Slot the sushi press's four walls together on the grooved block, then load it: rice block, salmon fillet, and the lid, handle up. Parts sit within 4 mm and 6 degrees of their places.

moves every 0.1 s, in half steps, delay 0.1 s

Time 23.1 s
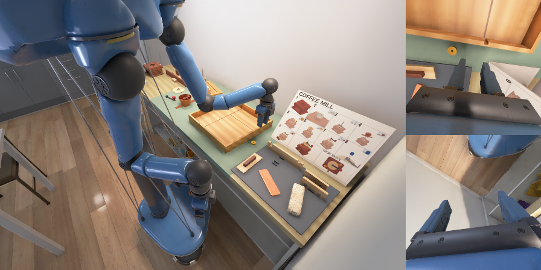C541 R494663329500600500515500599094e427628365 L578658445501600501583498556032e500625455

R500500500 L550498407499496502500
L549500408500496500500
L551500409
L547498414498498499500
L541498424
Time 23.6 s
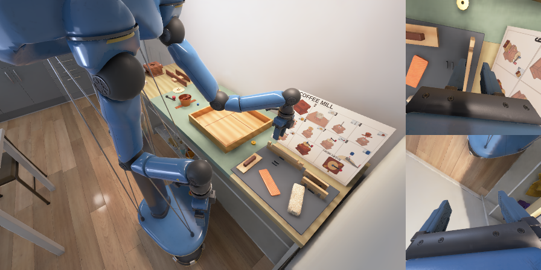C541 R494663329500600500515500599094e427628365 L592658419500600501581500559032e516616444

L532500444
L520500463
L510500480
hold
hold
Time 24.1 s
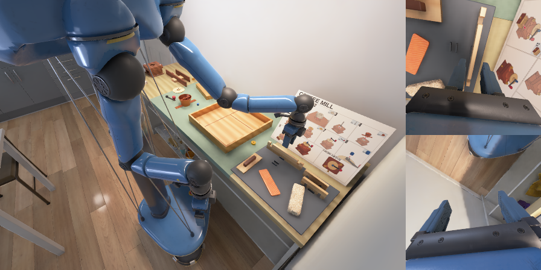C541 R494663329500600500515500599094e427628365 L598659407500600500580500560032e524607436

hold
hold
L502510501
L502522501
L500544500
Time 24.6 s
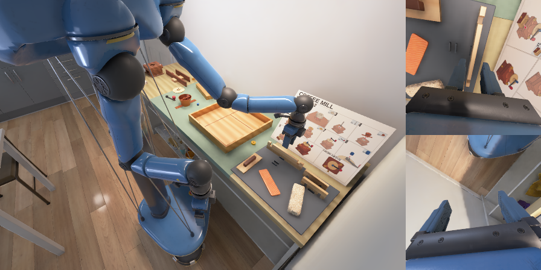C541 R494663329500600500515500599094e427628365 L598660407500600500580500560032e524607436

L500560500
L500562500
L500552500
L500538500
L500524500
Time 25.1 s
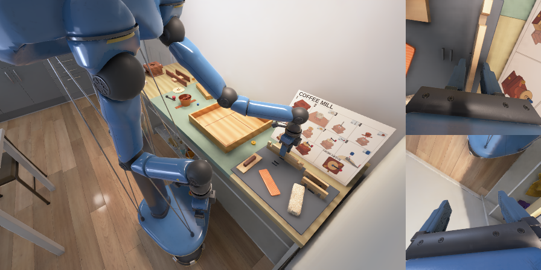C541 R494663329500600500515500599094e427628365 L598675407500600500580500560032e524607436

L500512500
hold
hold
L497500501500500500469
hold
L500498500
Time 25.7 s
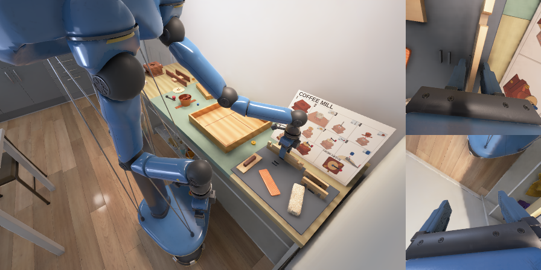C541 R494663329500600500515500599094e427628365 L598677407500600500580500560032e525607436

hold
hold
L500500500
hold
hold
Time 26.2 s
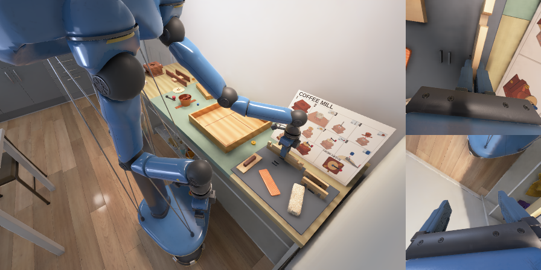C541 R494663329500600500515500599094e427628365 L598677407500600500580500560011e525607436

L500498500
L500486500
L499470502
L497456505
L493448514
L480448541
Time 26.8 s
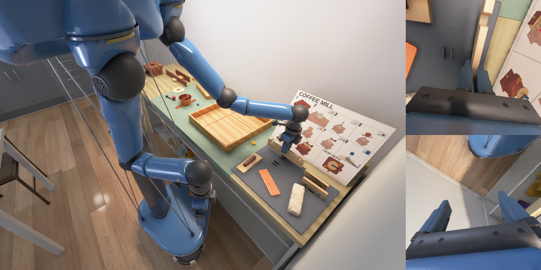C541 R494663329500600500515500599094e427628365 L598670408500600500580500559011e524608437

L468454569
L461466585500502500500
L456478594
L457488597503502499500
L457494597503504499500
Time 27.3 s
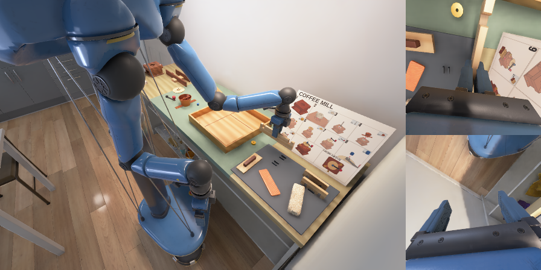C541 R494663329500600500515500599094e427628365 L589660429501600500581499559011e513618446

L454498598503504499500
L454500598501504498500
L456500599501504498500
L457500597503504499500
L457502597503504499500
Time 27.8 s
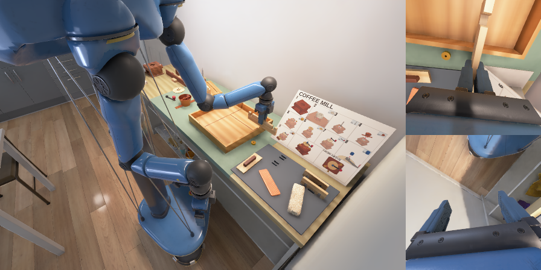C541 R494663329500600500515500599094e427628365 L576660456503600500583497556011e500625457

L457502597501506498500
L457500597
L457498597501504498500
L455500596503504499500
L455500596503504499500
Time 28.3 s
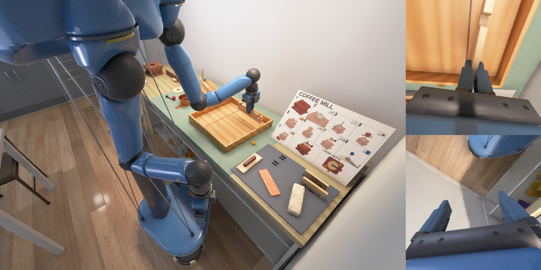C541 R494663329500600500515500599094e427628365 L564660483505600501586495552011e489629464

L457500597501504498500
L458500595501504498500
L457500597503504499500
L457500597504504497500
L457498597502504496500
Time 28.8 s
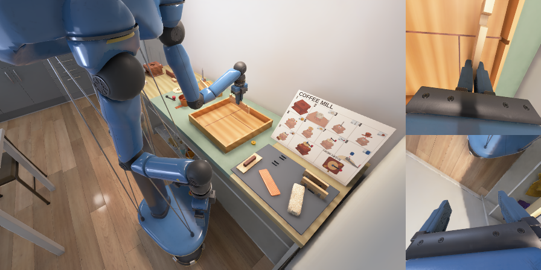C541 R494663329500600500515500599094e427628365 L552660510507600501587493548011e484629469

L457498597501504498500
L459500598501504498500
L459500598503504499500
L457498597503504499500
L458498595501504498500
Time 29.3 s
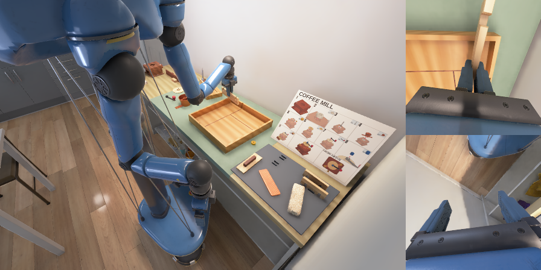C541 R494663329500600500515500599094e427628365 L540660537509600501589491544011e484628478

L457498597501504498500
L457500597501504498500
L457500597501504498500
L457498597503504499500
L458498595503504499500
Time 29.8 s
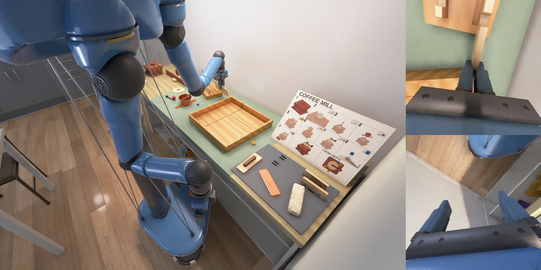C541 R494663329500600500515500599094e427628365 L528660564511599501591489541011e485623493

L458500595501504498500
L458500595501502498500
L459502593
L461506584503500499500
L468508569
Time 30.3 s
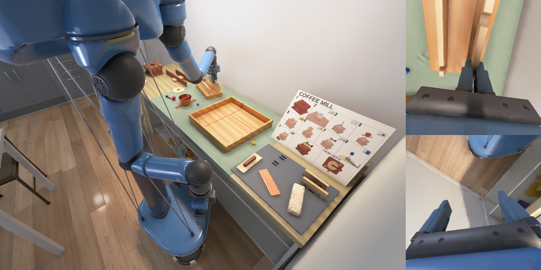C541 R494663329500600500515500599094e427628365 L516661590513599501592488538011e484612512

L480508546
L490508524
L496506509
hold
L501500498500502500500
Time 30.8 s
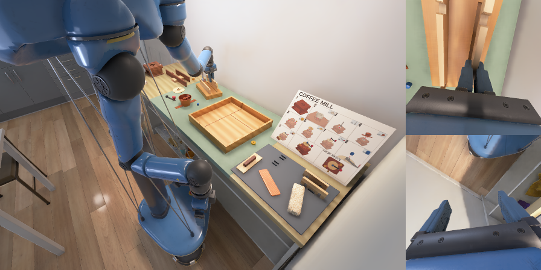C541 R494663329500600500515500599094e427628365 L512663599513599502592488538011e483605521

hold
L502498501
hold
L500500500
L500508500
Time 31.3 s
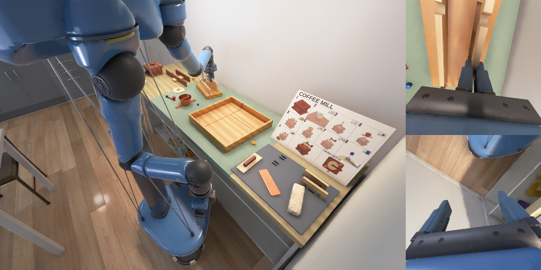C541 R494663329500600500515500599094e427628365 L512663599513599501592488537011e483605521

L499516502
L499520502
L500520500
L500516500
L498512499
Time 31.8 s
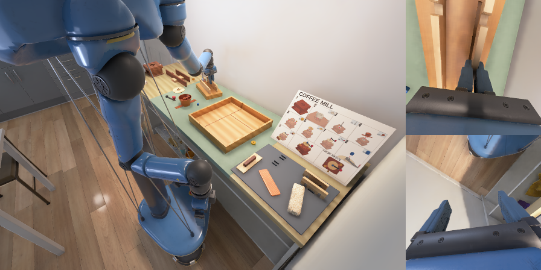C541 R494663329500600500515500599094e427628365 L512668600513599501592488538011e483604522

L497508501
L496504500
L491502500
L490502502
L495504502499498502500
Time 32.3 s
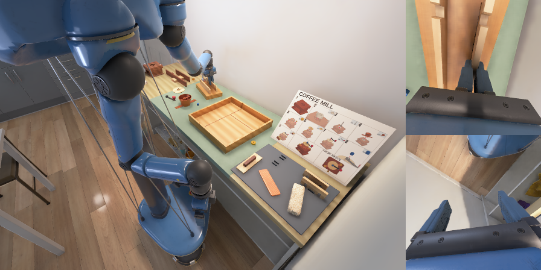C541 R494663329500600500515500599094e427628365 L511669600513599502592487537011e483604522

L498504504499498506500
L501508503497500510500
L504508502498500513500
L504508502498500513500
L504508500499500511500
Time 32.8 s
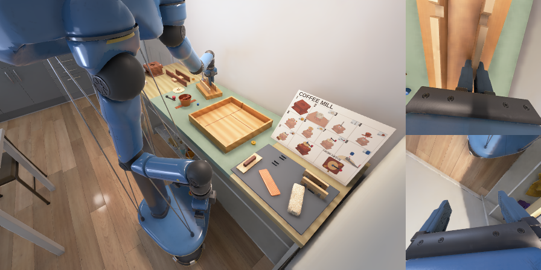C541 R494663329500600500515500599094e427628365 L511671600505600501592495538011e485602523

L503508499501500507500
L502508501500500504500
L500506500
hold
hold
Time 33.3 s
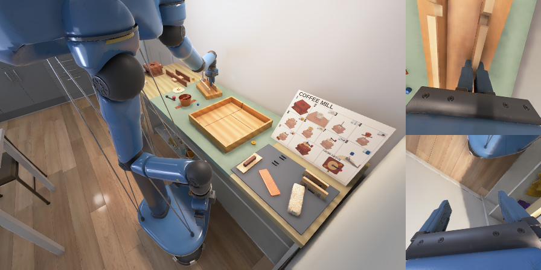C541 R494663328500600500515500599094e427628365 L512672600500600500592500538011e487600525

L500506500500500500521
hold
hold
hold
hold
hold
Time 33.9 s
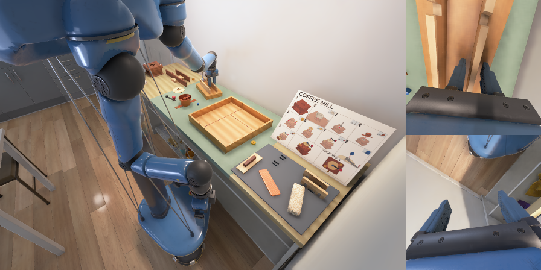C541 R494663329500600500515500599094e427628365 L512673600500600500592500538032e487600525

L500488500
L500470500
L501458494
L505458485
L514464462
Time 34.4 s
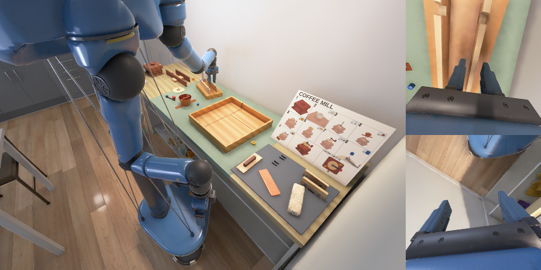C541 R494663329500600500515500599094e427628365 L512666599500600500592499538032e487601523

L524472434
L532480411
L533488400
L534494394498498499500
L534498394497496501500
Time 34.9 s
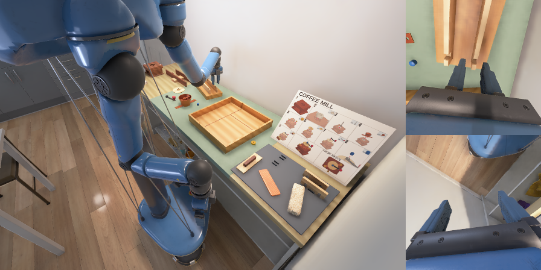C541 R494663329500600500515500599094e427628365 L519660578501600501592499538032e487615508

L534500394
L532502393500498500500
L534502394501496498500
L533500396501496498500
L535500397502496496500
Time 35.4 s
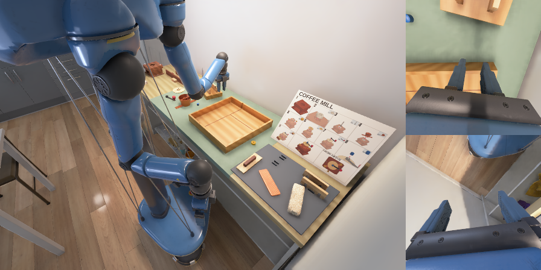C541 R494663329500600500515500599094e427628365 L529660549501600502591499541032e485625487

L537502396503496495500
L537502396503496495500
L537500396500496496500
L539500397500496496500
L541500398
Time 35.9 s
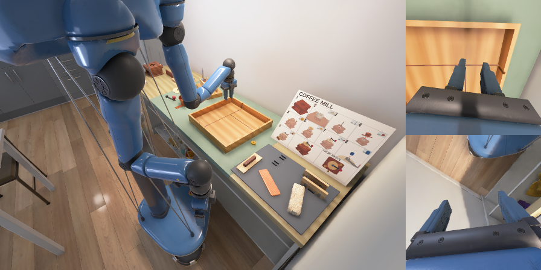C541 R494663329500600500515500599094e427628365 L539659520505600505589494545032e480630471

L538500405497498496500
L534502416
L527502435496498498500
L518500458
L511500478498498499500
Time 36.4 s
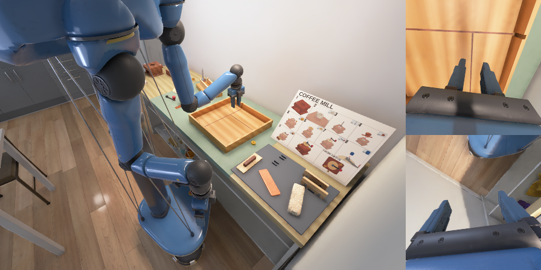C541 R494663329500600500515500599094e427628365 L547660498507600504588492546032e477631464

hold
L501500498
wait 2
B502498500
B508492500
B517484500
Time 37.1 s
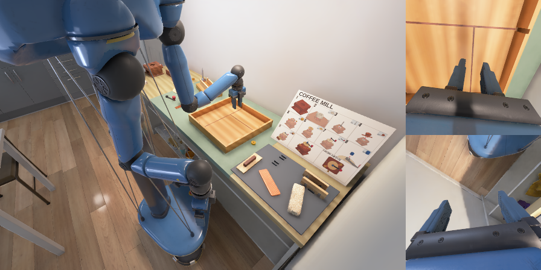C541 R495663329500600500515500599094e427628364 L549660496507600503588492547032e477631463

B526476500
B532470500
B535466500
B535466501
B533468501
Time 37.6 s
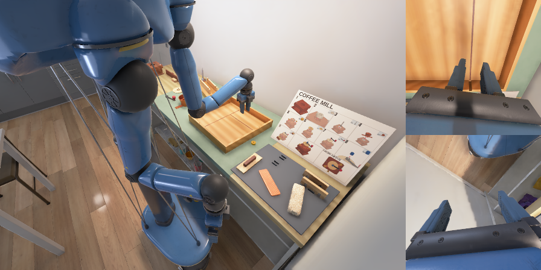C541 R507663313500600500515500599094e439628349 L561660480507600503588492547032e489631448

B528473500
B521479500
B513487500
B505495500
hold
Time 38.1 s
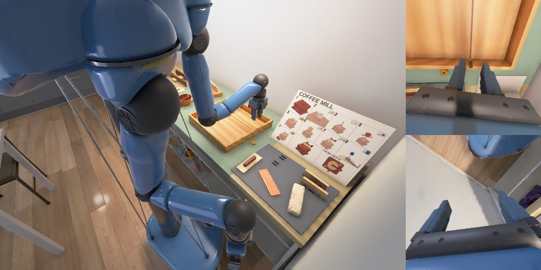C541 R519664297500600500515500599094e451628333 L573660464507600504588492547032e501631432

hold
L502500492 B501499500
L510500474
L525500450500498500500
L534498430
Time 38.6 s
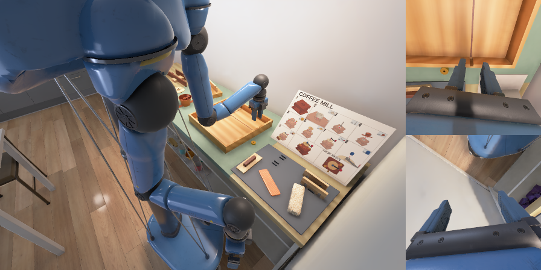C541 R519663298500600500515500599094e451628333 L573660463507600503588492547032e501631432

L538498418497498501500
L539500410496496500500
L545500404496496500500
L548500401496496503500
L549500399498496504500
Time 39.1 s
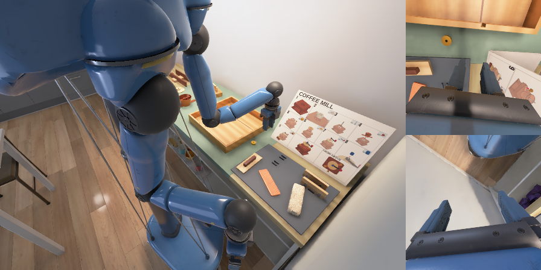C541 R519663297500600500515500599094e452628333 L585660439507600502586494550032e507630429

L551500400497496505500
L549498404497498505500
L548498406499498506500
L551498405498496504500
L553498406497496501500
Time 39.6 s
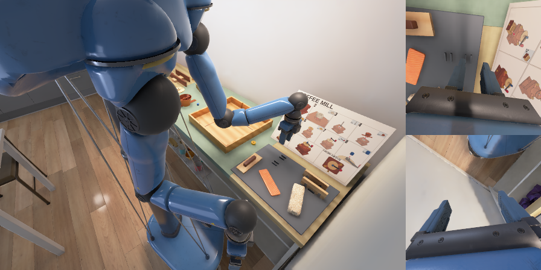C541 R519663297500600500515500599094e452628333 L598660412501600501585499553032e522626422

L553500406
L554500404500498500500
L554502404
L550504407498498499500
L543508416
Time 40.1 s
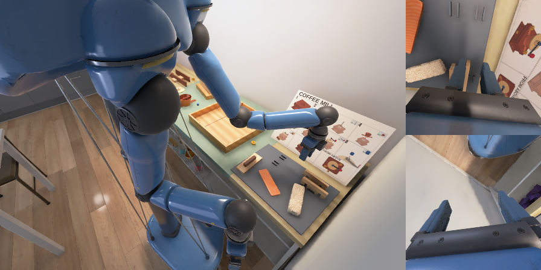C541 R519663297500600500515500599094e452628333 L613660385500600501584500555032e539616410

L537512429
L525514454
L513514478
L504508491
L501502498
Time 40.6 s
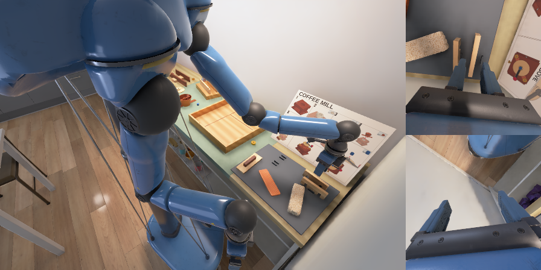C541 R519663297500600500515500599094e452628333 L621664369500600500583500555032e548607401

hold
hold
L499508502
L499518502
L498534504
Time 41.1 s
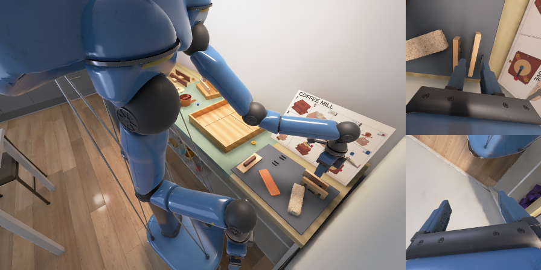C541 R519663297500600500515500599094e452628333 L621665369500600500583500555032e548607401

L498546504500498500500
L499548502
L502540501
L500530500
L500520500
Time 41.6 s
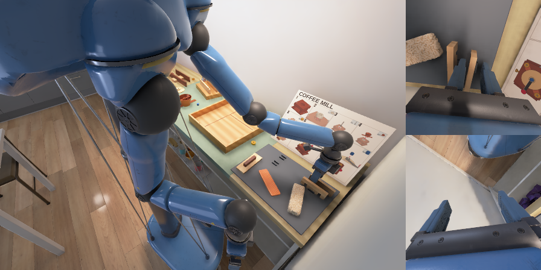C541 R519663297500600500515500599094e452628333 L621676369500600500583500556032e549606401

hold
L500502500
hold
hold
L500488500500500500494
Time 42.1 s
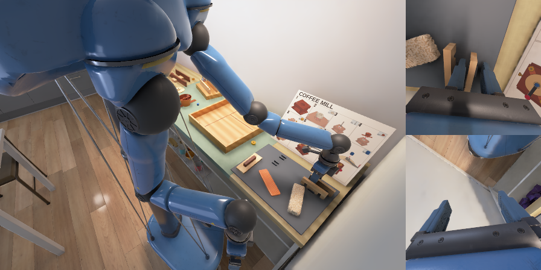C541 R519663297500600500515500599094e452628333 L621679369500600500583500556032e549605401

L500476500
L501460498
L502448496
L505452485
L510468474
